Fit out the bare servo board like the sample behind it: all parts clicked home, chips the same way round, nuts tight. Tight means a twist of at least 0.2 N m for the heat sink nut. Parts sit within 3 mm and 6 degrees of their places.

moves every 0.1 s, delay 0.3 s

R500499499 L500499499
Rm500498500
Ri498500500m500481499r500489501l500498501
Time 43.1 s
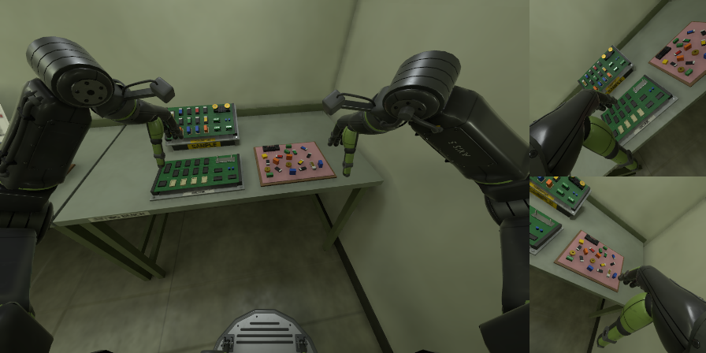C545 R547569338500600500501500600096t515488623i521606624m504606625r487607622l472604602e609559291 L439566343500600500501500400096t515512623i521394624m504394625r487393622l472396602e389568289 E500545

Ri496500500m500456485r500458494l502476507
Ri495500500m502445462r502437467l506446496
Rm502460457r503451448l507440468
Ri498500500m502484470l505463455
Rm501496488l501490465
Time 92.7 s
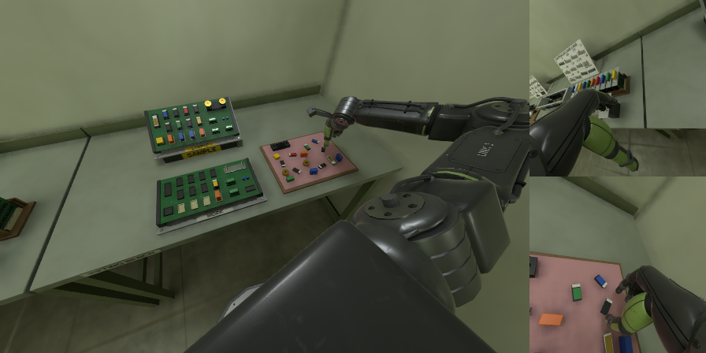C551 R564620396500600499527501596026t515519624i515575625m506543574r490541566l479539560e604548315 L360565259500600500575500433096t515512623i521394624m504394625r487393622l472396602e377557178 E464551

R500510499t500504500i500496500m500500501
R500504499t500503501i500497501
Rt500503500i500496500
Rt500504500i500495500
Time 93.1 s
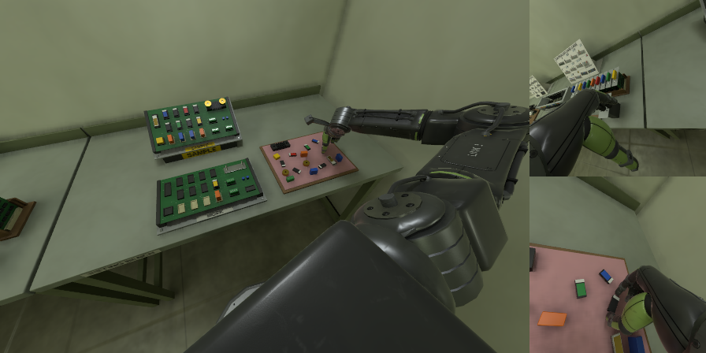C551 R564627396500600500528500596019t515523624i515570625m506543574r490540566l479539560e603550317 L360565259501600500575500433096t515512623i521394624m504394625r487393622l472396602e377557178 E464551

Rt500505500i500494500
Rt500503499i500496499
R501501498t500507498i501492498m500500498r500501498l500500498
R501492498t501511497i502487496m500500497r500500497l500500497
R498479498i502488497m500500497r500500497
R486465495500498500500m500500497r500500497l501500497
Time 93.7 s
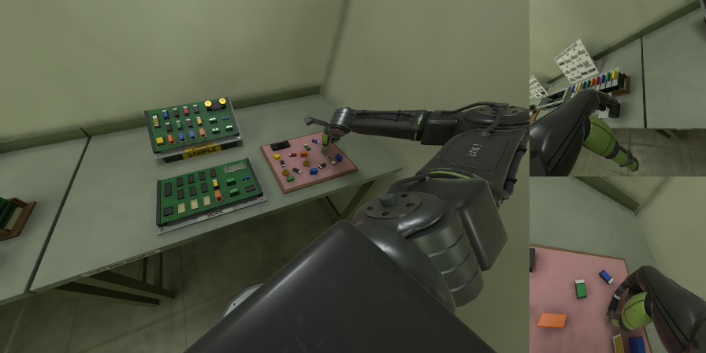C551 R564627396500600501528499596016t515525624i515569626m506543574r490540566l479539560e603550317 L361565259501600500575500433096t515512623i521394624m504394625r487393622l472396602e377557178 E464551

R472461489500496500500t501511498m500500497r500500497
R457471484500494500500m500500497r500500497l501501498
R445485481499492500500m500500497r500500497l500500498
R440495480499491500500
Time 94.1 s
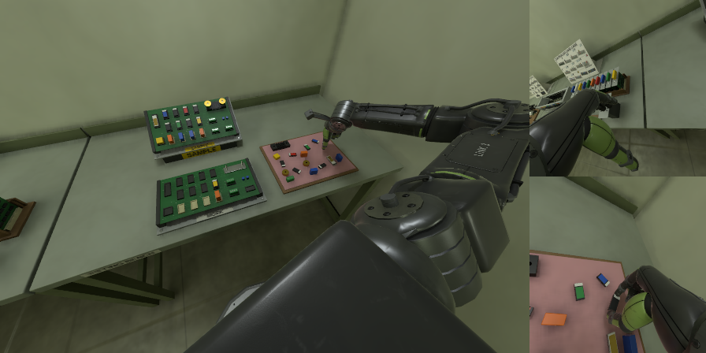C551 R558614393500600500526500597015t515526624i516568625m507544570r490540562l479539556e604548315 L360565259500600500575500433096t515512623i521394624m504394625r487393622l472396602e377557178 E464551

R440498480500490500500m500500497r500501497l500500498
R441500479500489500500e473525523
R441499479500489500500m500500497e468524524
R440499479500489500500m500501498r499501499l500501499e464524524
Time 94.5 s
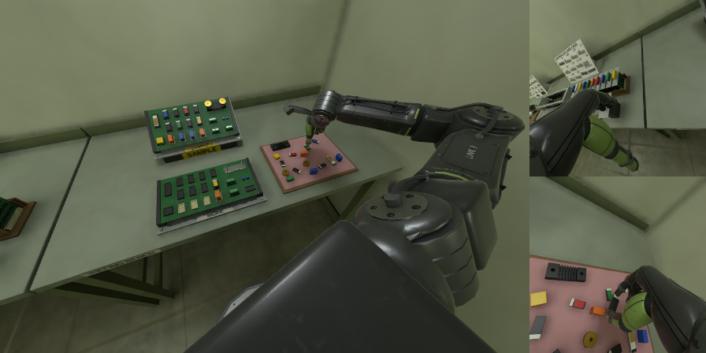C551 R533611385500600500513500599015t515526624i516568625m507544567r491540559l479539553e597558323 L361565259500600500575500433096t515512623i521394624m504394625r487393622l472396602e377557178 E464551

R440500479500489500500e462524522
R441499479500489500500e456521521
R441499479500489500500m500501499r500501499l500501499
R441499479501489500500
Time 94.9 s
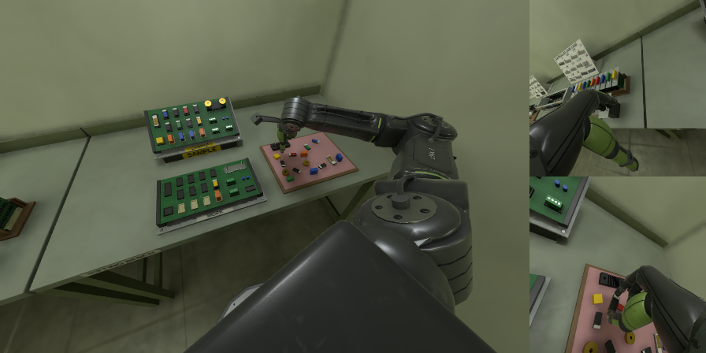C551 R510611377501600500498500600015t515526624i516568625m507544564r490541557l479540552e582568333 L361565259500600500575500433096t515512623i521394624m504394625r487393622l472396602e377557178 E464551

R442499479501489500500
R442500479500490500500
R442501479500491500500e445509506
R444505480500492500500e448506503
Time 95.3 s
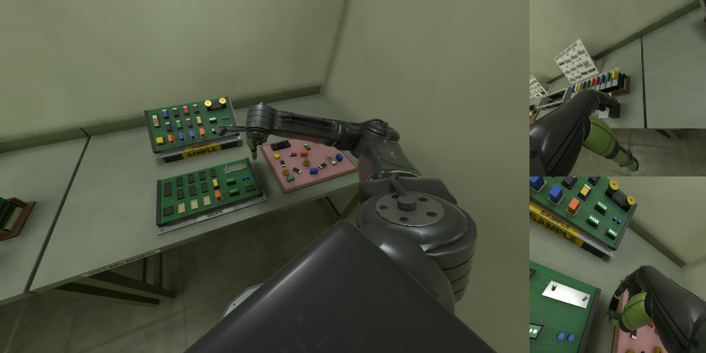C551 R480611367501600500479500598016t515526624i516568625m507545563r490542556l478541551e561576340 L361565259501600500575500433096t515512623i521394624m504394625r487393622l472396602e377557178 E464551

R450510482501493501500e454507498
R467516488501496501500e471509496
R486519494500498501500t502512497r500501500
R498513498
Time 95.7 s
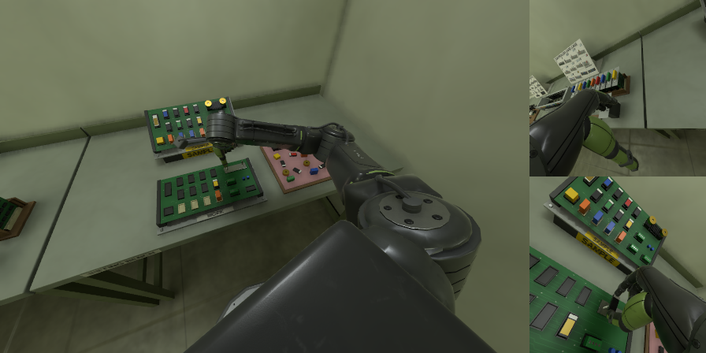C551 R458613360502600500468500595016t515526624i516568625m507545563r490542556l478541551e539580342 L361565259501600500575500433096t515512623i521394624m504394625r487393622l472396602e377557178 E464551

hold
hold
R501499500
hold
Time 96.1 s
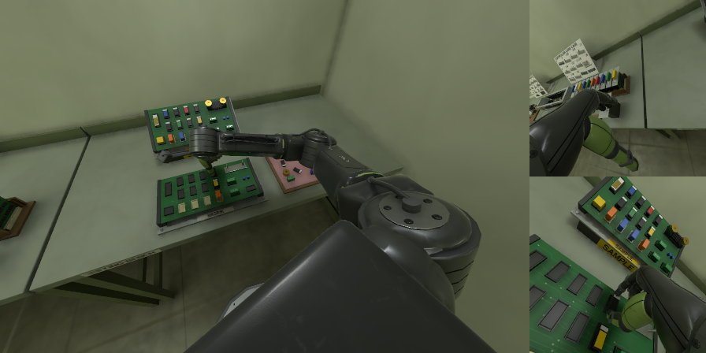C551 R451619357501600501466500594016t516526624i516568625m507545563r490543556l478541551e536582340 L361564259501600500575500433096t515512623i521394624m504394625r487393622l472396602e377557178 E464551

hold
R502499500
R503499500
hold
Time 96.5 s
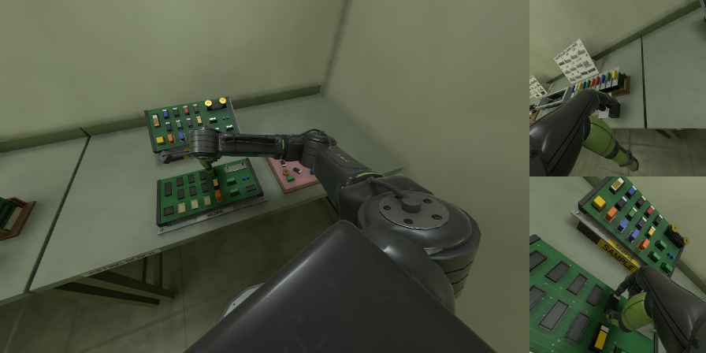C551 R451619357501600501466500594016t516526624i516568625m507545563r490543556l478541551e536582340 L361565259501600500575500433096t515512623i521394624m504394625r487393622l472396602e378557178 E464551

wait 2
R502500501
R503501501499500499500
R502503501
R501504500
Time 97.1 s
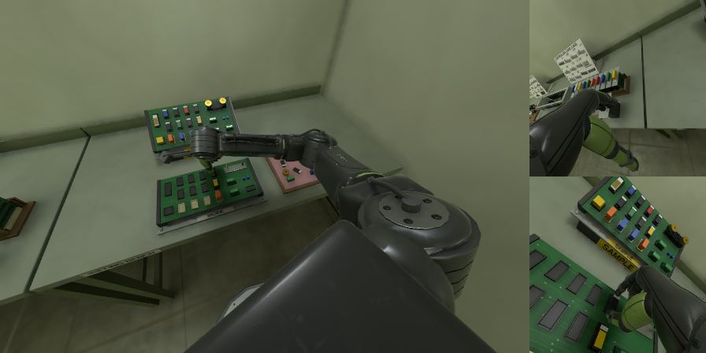C551 R451619357501600501466500594016t516526624i516568625m507545563r490543556l478541551e536582340 L361565259501600500575500433096t515512623i521394624m504394625r487393622l472396602e377557178 E464551

R501505499
R501505500
R501505500
R502507499
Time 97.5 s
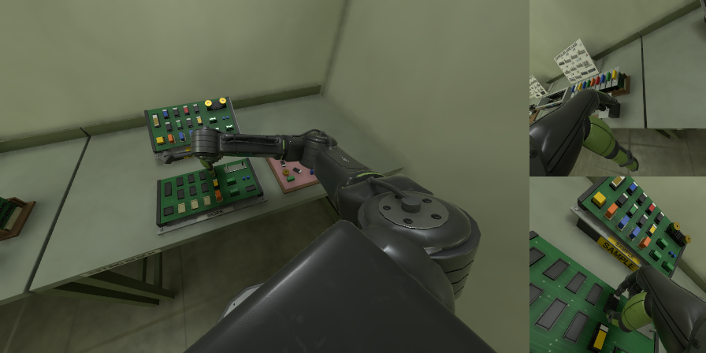C551 R452621358502600500466501594016t516526624i516568625m507545563r490543556l478541551e536583340 L361565259501600500575500433096t515512623i521394624m504394625r487393622l472396602e377557178 E464551

R502507499
hold
R502502499
R502497499
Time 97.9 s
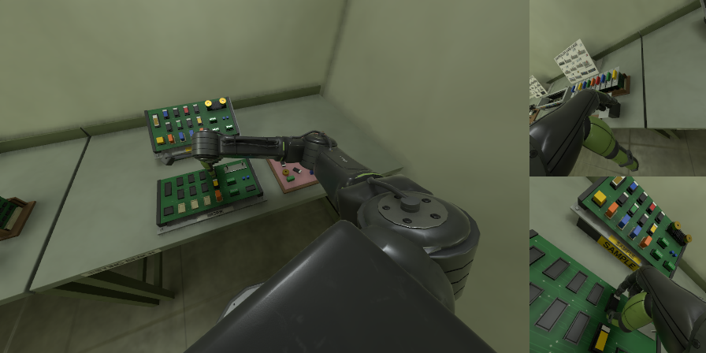C551 R451621358501600501466500594016t516526624i515567625m507545563r490543556l478541551e536583340 L361564259501600500575500433096t515512623i521394624m504394625r487393622l472396602e377557179 E464551

R502497499
hold
hold
hold
